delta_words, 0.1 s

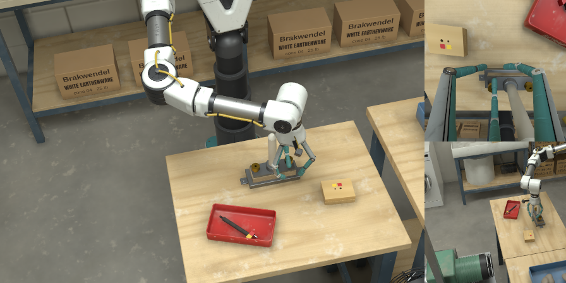R 112 1452 1208, 0 100 0, -94 0 34, 40, tips 0 -29 200, 25 14 200, -19 9 198. Camera 1519, -6 73 68, 100 8 0

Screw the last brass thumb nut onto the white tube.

R left 13 away 14 tipaway 0 open 3t500500500i500500500m495505501
